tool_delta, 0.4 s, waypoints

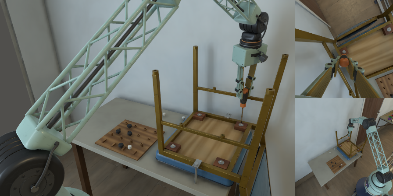R 437 514 1050, 3 99 10, -93 7 -37, 32. Base. Camera 803, -2 44 90, 100 6 0

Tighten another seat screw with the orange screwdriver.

R502505500497501425468 B500500500
